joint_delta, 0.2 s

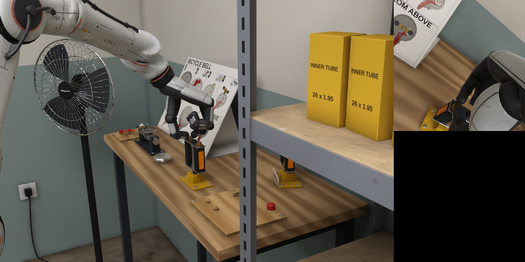R joints -16 22 89 -48 51 47, 735 117 120, 0 0 -100, 91 -42 0, 0, tips 23 50 154, 26 79 157, 9 64 105, -14 58 93, -30 57 83. Torso joints 441. Camera -137 -647 506, 73 62 -30, 64 -77 -4

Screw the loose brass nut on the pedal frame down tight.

R499501500499500502504t503496500i500504500m500500500r500500500l500500500
